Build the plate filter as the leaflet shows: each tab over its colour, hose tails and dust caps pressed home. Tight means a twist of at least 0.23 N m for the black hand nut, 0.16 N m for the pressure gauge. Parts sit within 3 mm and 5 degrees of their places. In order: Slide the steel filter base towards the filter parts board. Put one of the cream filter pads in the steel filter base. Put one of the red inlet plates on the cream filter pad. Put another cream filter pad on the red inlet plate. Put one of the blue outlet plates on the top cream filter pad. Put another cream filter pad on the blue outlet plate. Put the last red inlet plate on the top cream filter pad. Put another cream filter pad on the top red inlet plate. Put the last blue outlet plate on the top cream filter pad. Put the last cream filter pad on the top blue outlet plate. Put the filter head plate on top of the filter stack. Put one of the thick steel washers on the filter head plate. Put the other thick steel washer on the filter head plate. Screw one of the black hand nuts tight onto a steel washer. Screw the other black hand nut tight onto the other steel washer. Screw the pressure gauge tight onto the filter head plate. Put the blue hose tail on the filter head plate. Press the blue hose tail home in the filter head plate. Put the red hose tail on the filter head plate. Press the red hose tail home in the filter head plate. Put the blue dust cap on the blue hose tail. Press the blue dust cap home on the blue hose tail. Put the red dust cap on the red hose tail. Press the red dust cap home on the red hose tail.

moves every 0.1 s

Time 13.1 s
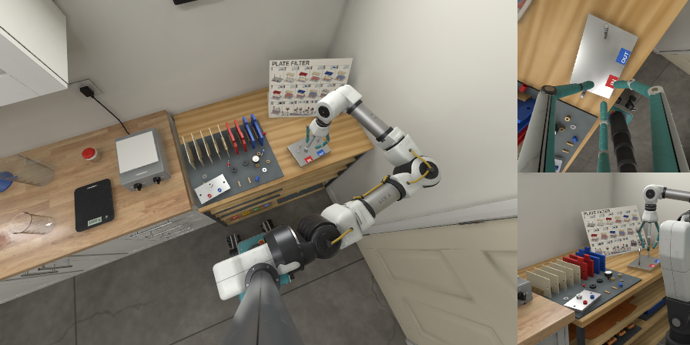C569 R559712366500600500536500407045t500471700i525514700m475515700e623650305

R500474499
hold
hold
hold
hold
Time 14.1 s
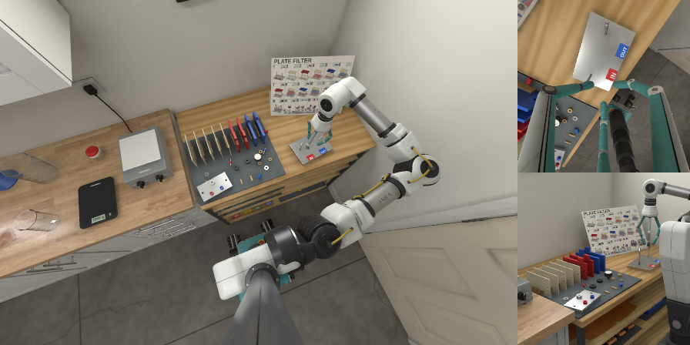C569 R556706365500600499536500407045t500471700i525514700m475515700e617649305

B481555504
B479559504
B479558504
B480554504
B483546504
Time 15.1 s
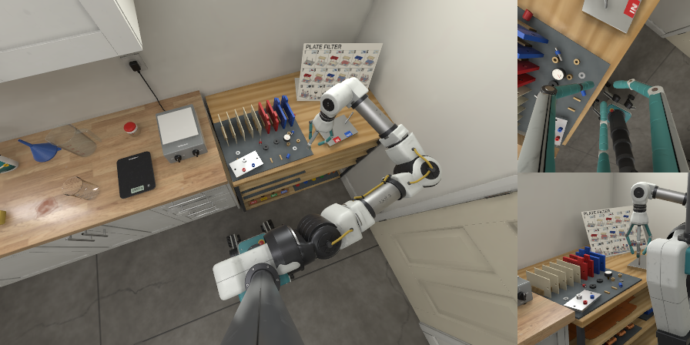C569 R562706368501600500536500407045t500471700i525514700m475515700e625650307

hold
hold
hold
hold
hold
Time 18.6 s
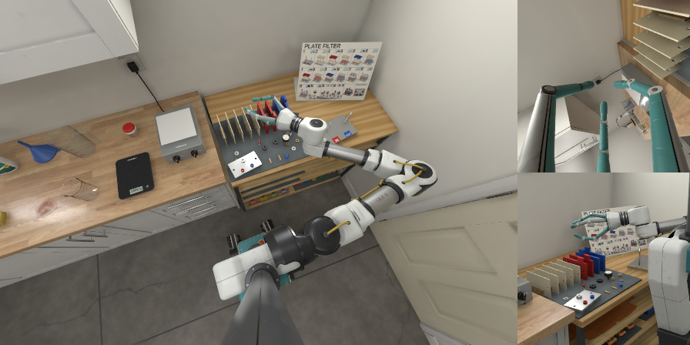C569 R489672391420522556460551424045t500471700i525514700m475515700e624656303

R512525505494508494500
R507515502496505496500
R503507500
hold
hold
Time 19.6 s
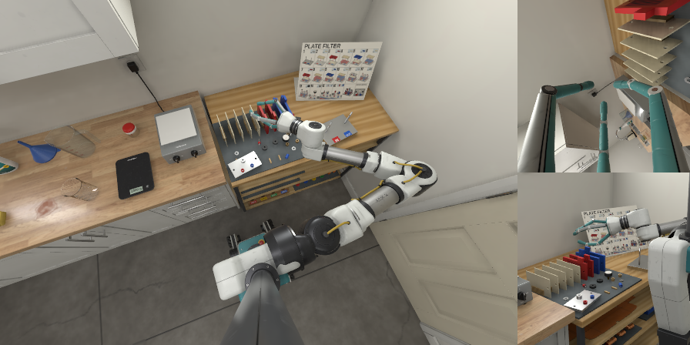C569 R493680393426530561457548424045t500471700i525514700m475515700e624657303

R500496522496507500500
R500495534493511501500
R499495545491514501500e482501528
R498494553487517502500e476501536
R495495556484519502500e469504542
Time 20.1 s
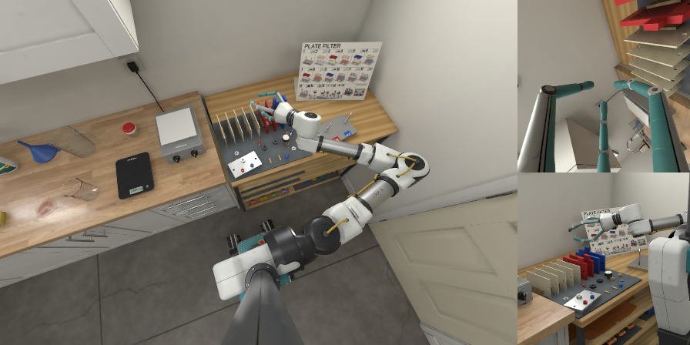C569 R493679407435535567446541426045t500471700i525514700m475515700e619656312

R491496555480521503500e462502547
R487500550475522503500e455502550
R482505543470523504500e449500551
R478510534465525505500e443498551
R477515524459528506500e438494549
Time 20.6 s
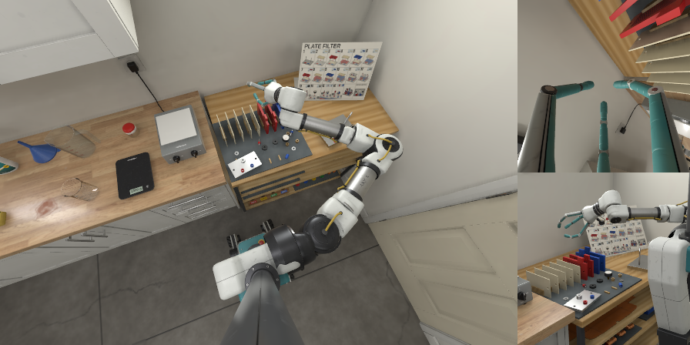C569 R491681426450552569427517434045t500471700i525514700m475515700e602657331

R479517515454533506500
R484517506451539506500
R490511498452545504500e430472535
R496503491455548502500e435466527
R499493485461549499500e439459520
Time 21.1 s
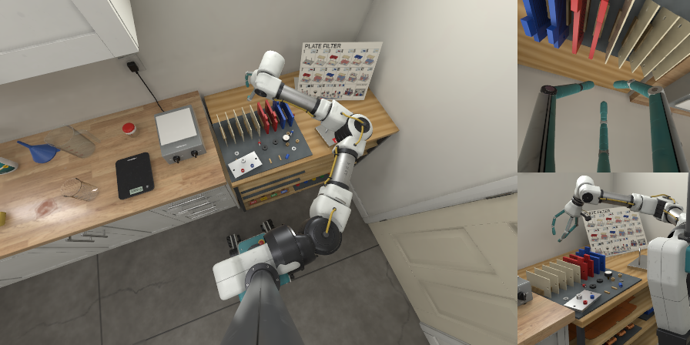C569 R487690429475588541403479485045t500471700i525514700m475515700e576649346

R501484480466547496500e444460514
R501477477471543494500e447463509
R501473475476538493500e452466506
R500472475480533493500e459469502
R499473477485527494500
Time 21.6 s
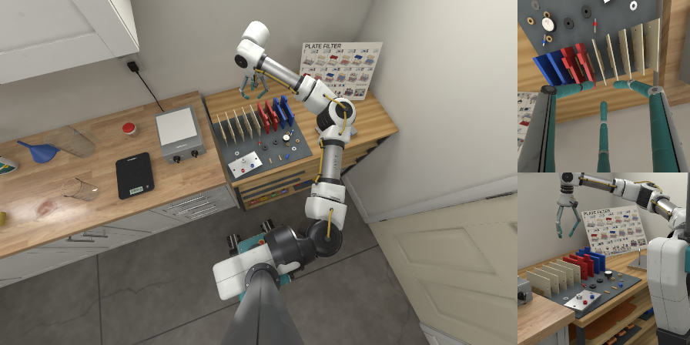C569 R489684419496599511412491546045t500471700i525514700m475515700e558635350

R499477481489520495500
R499483486493513497500
R499490492496507498500
hold
hold
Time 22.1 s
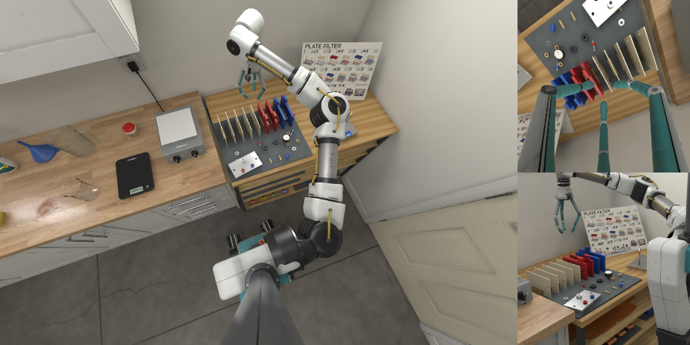C569 R489678414501600501422500562045t500471700i525514700m475515700e551630350

hold
hold
R500507498
R500518498
R500537498499501500500e508517503
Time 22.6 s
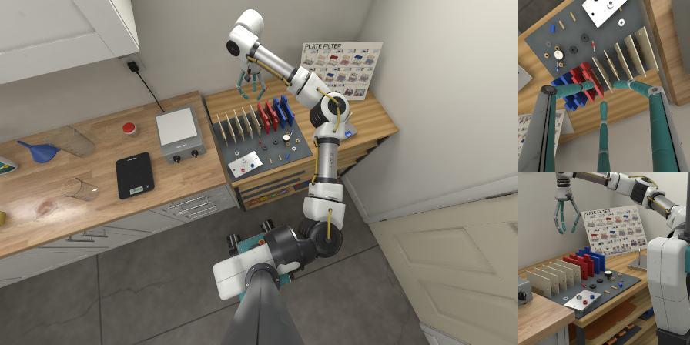C569 R489679414502600501422501563045t500471700i525514700m475515700e552631350

R501550498
R500551498
R500542498
R500526498
hold
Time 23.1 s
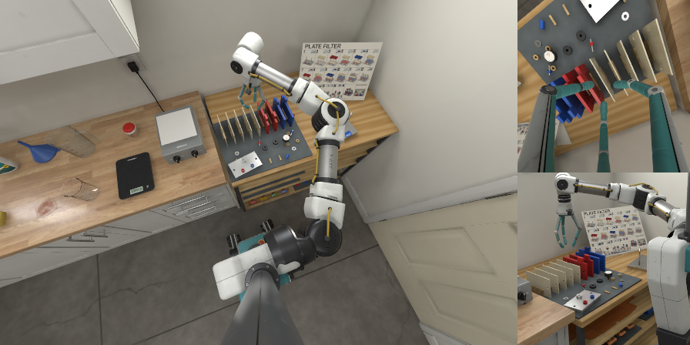C569 R490697414502600500423501563045t500471700i525514700m475515700e555638351

hold
hold
hold
hold
hold
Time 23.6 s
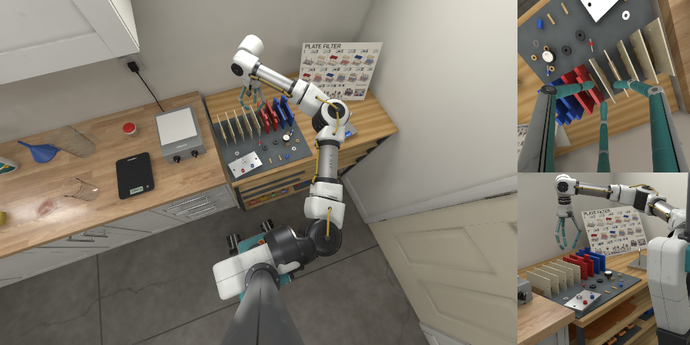C569 R490698414501600500423501563045t500471700i525514700m475515700e555639351

Ri490494500
hold
hold
hold
hold
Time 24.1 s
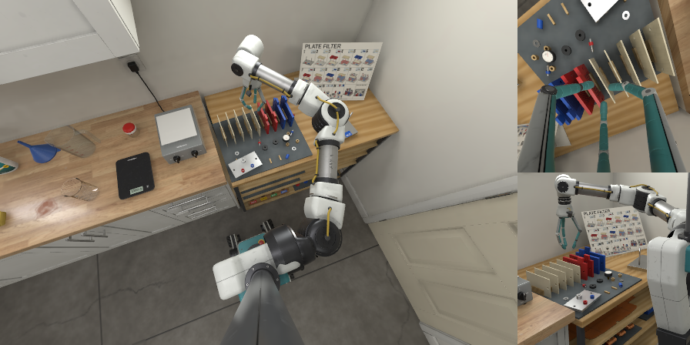C569 R490698414501600500423501563037t500471700i515509700m475515700e555639351

hold
hold
hold
hold
R499506499
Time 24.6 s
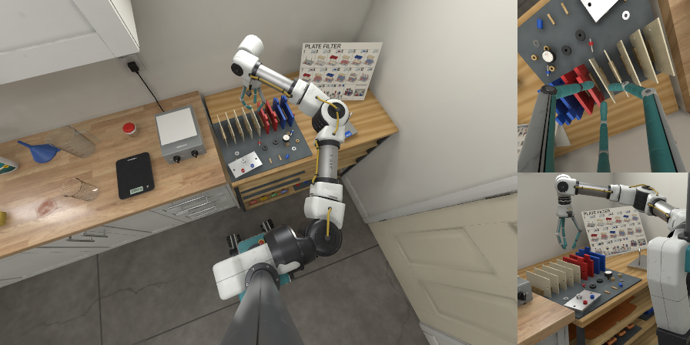C569 R490698414501600500423501563037t500471700i515509700m475515700e555639351

R500515501
R500531503501501499500
R501544504e502520502
R501551504e502523502
R501550503501501500500e501523503
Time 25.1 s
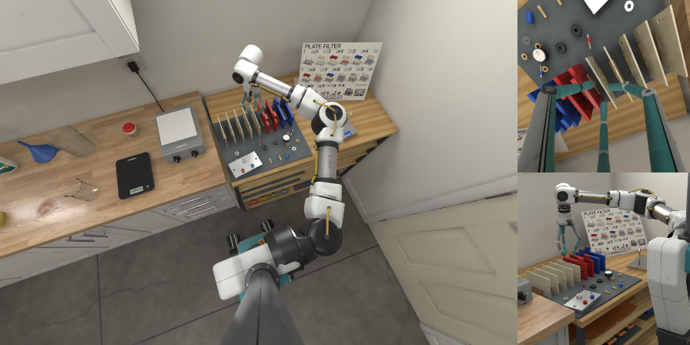C569 R490709415502600500423501564037t500471700i515509700m475515700e556644352

R500543501e501520502
R498533499
R497521498
R496510498
hold
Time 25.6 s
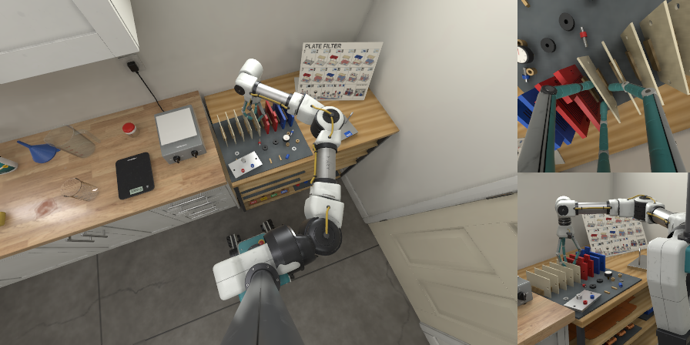C569 R490722416502600501423501564037t500471700i515509700m475515700e556649352

R498500498
hold
R499499498
hold
hold
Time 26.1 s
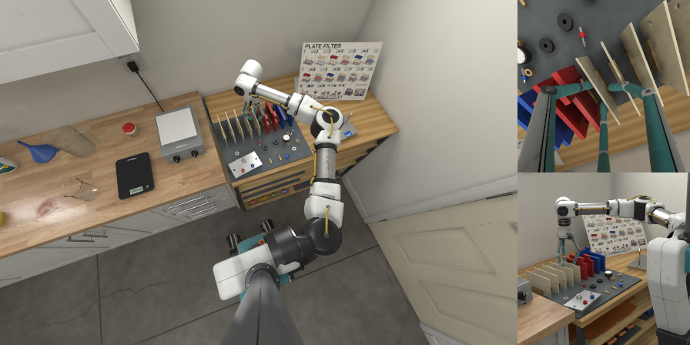C569 R489723415502600501423501564037t500471700i515509700m475515700e556650352

Rt500500499i477487490
hold
Ri480489490
Ri484491489
Rt500501500i480489487m502501499
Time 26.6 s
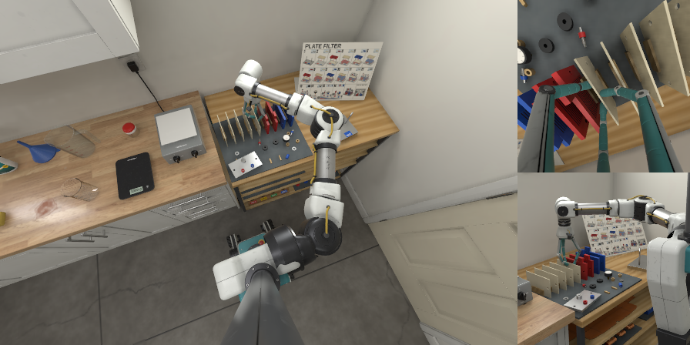C569 R489723415502600501423501564028t500470699i498499693m474514700e556650352

Rt500502501m503502499
Rt500504501m505503499
Rt500506500m506504499
Rt500507498m507504499
hold
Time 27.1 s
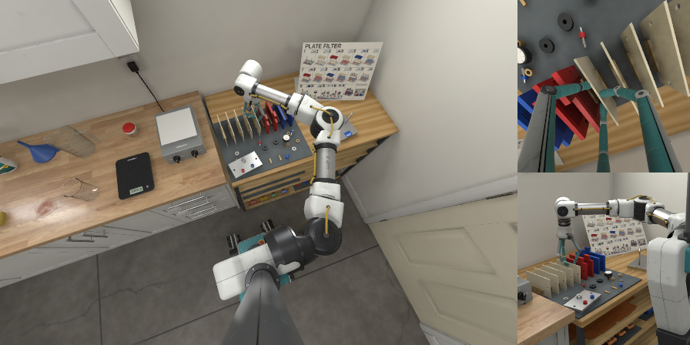C569 R489723415502600501423501564029t500471700i497498692m474514699e556650352

hold
hold
hold
hold
R499493499
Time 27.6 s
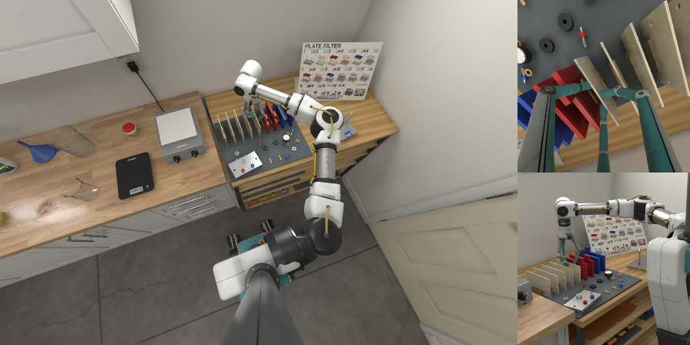C569 R489723415502600501423501564029t500471700i497498692m474515699e556650352

R499486498
R499470498502500501500
R500454497503500502500
R500438497506500503500
R502428496508500505500e518471493
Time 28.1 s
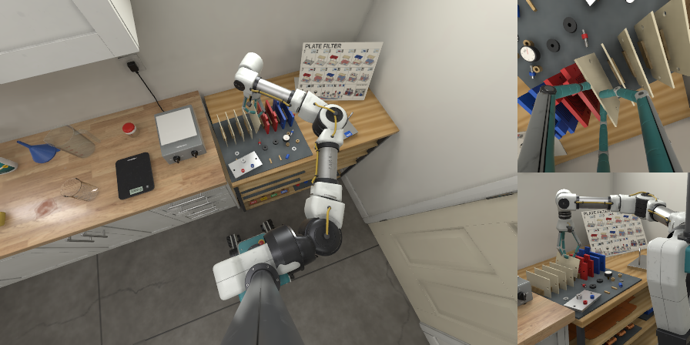C569 R489711415501600504423498564030t500472699i496498691m473515699e558645351

R509427493510502505500t500499500m503500500
R518433489510504506500t500498500m505500500
R533449482508508505500m507501500
R548464477506511506500t500501500m511504500
R562479472505515506500t500503500m514506499
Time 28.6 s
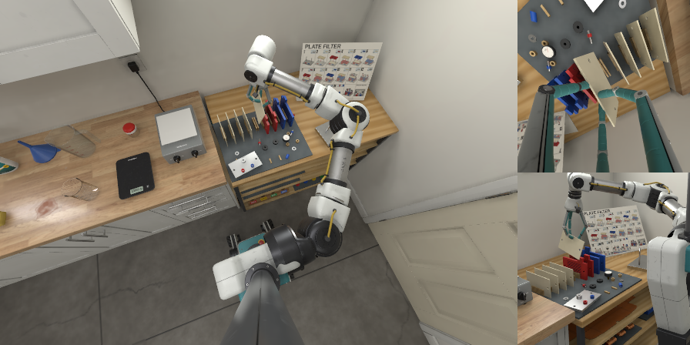C569 R497689413494599516428485568032t500469700i495496690m472512700e573638347

R571487468504517506500t500506500m516509498e576507463
R576493465503518506500e577510456
R577496464503518506500
R577496464502519507500
R577496465503519507500
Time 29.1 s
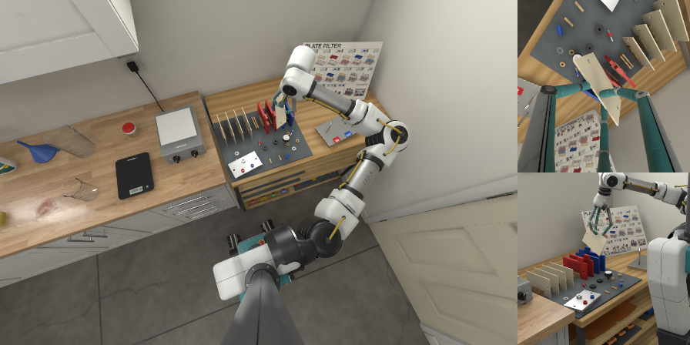C569 R525685401490597524448475581029t500471700i497498691m476516700e602641330

R578498467503519508500
R578500471505519509500
R579503477507519512500
R579507483510519514500
R580512492514519517500
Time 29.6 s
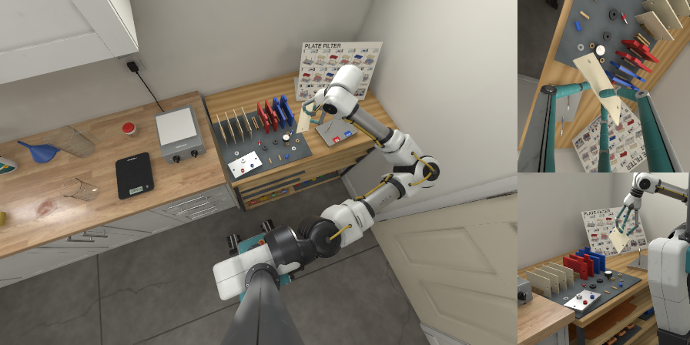C569 R555685392484593534474463589029t500471700i497498691m476516700e624651303

R580516499517519520500
R581521505519519523500
R580523510521518526500
R577524512521518529500
R571525512521518531500
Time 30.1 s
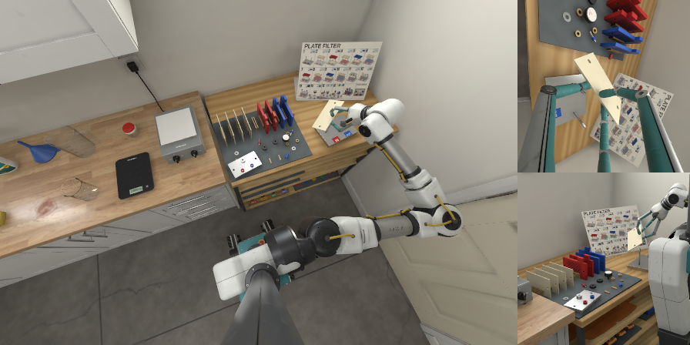C569 R584692396469574560511440579029t500471700i497498691m476516700e635660268

R562526510519518534500e496546444
R552527508518517537500
R541527506516516539500
R532528505514513538500
R523522503511510532500
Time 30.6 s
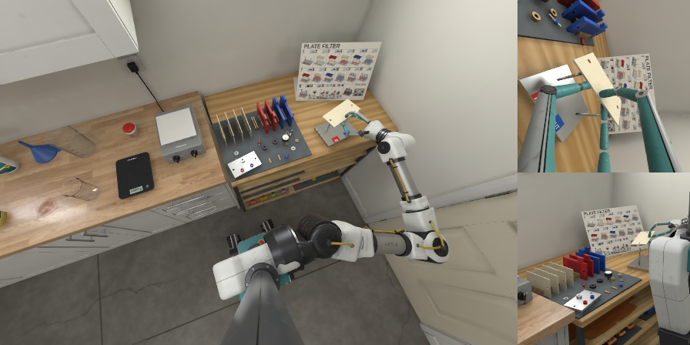C569 R603702402457539581556441558029t500471700i497498691m476516700e632678250

R516516502508507524500
R508508501505504514500
hold
R500500500
hold
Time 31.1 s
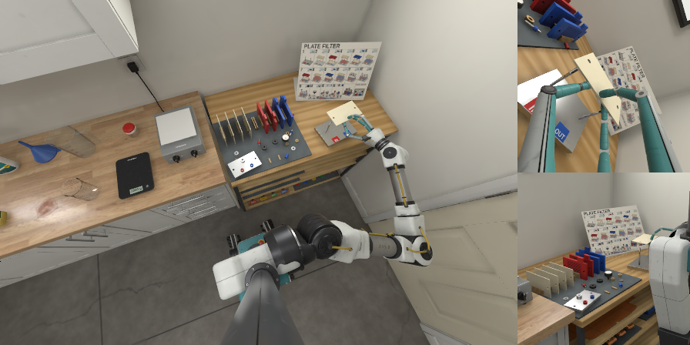C569 R607705403455524586571451550029t500471700i497498691m476516700e628688248

hold
hold
hold
hold
hold
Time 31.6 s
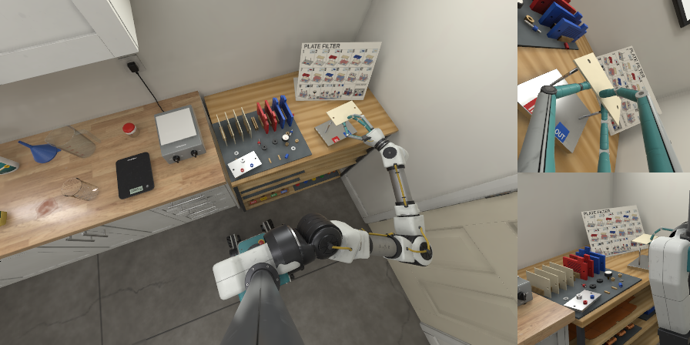C569 R607705403455524586571451550029t500471700i497498691m476516700e629688248

R499501499
R499504499499500500500
R499509500498500500500
R499514500497499499500
R499516501
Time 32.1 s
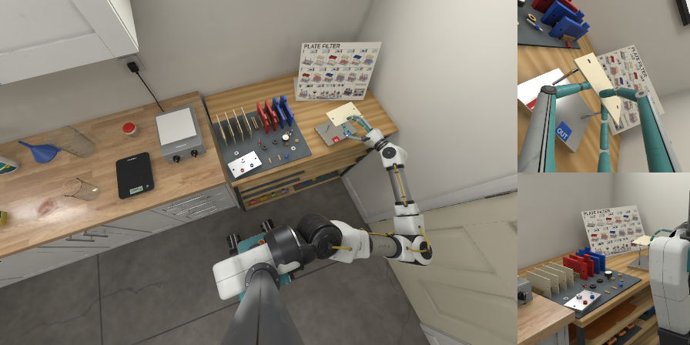C569 R607708403455525586571452551029t500471700i497498691m476516700e629688249

R499515500498500499500e498508506
R499512500
R499510499
R499507499
R499505499
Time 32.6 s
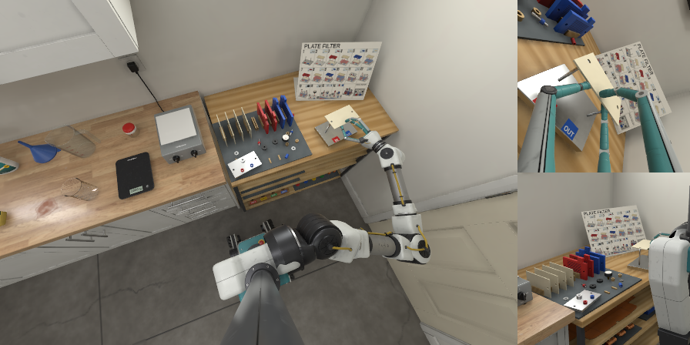C569 R608713403455527585571452552029t500471700i497498691m476516700e628689249

hold
hold
hold
hold
R499502499
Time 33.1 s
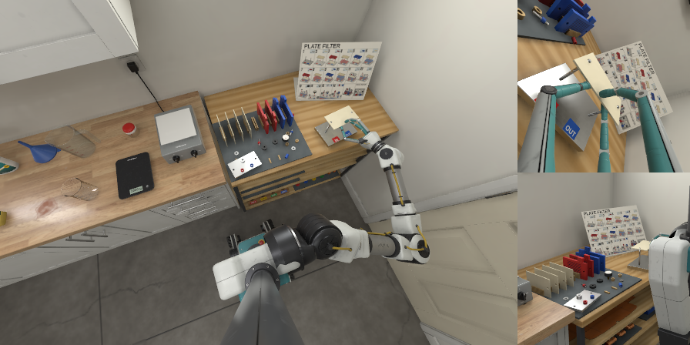C569 R608714403455527585571452552029t500471700i497498691m476516700e628689249

R499507499499500499500
R499516499498500499500
R499525500497500498500
R499532500495500498500
R498535500494500497500
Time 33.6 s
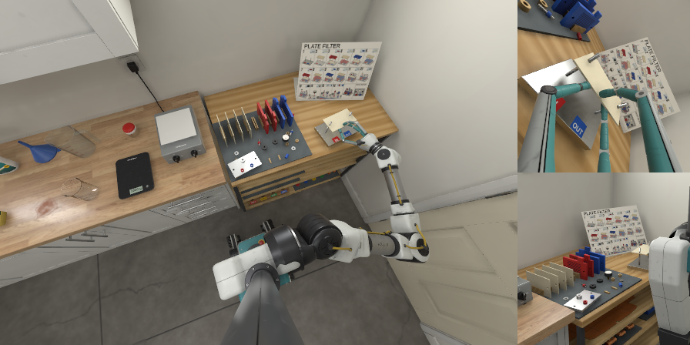C569 R608721404456530584570453553029t500471700i497498691m476516700e628690250

R498532500493500496500
R498528500492500495500
R498519500492500496500
R498512500494500496500
R498506500496500498500
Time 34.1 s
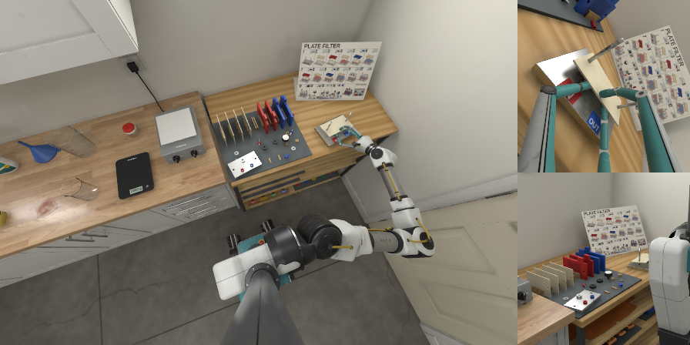C569 R607732404457540581568455558029t500471700i497498691m476516700e630685254

hold
hold
hold
hold
Rt500497500i513508506m499498499
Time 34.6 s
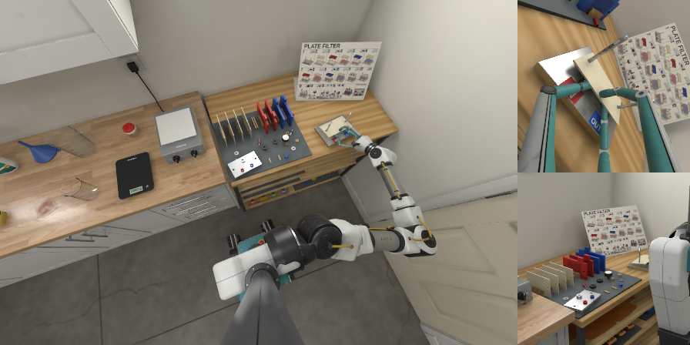C569 R607733404457542580567455559029t500471700i497498691m476516700e631683255

Rt500495500i521512508m498497498
Rt500493499i523514508m497496497
Rt500498500i517509503m499499499
Rt500502500i502501499m501502501
Ri495497498
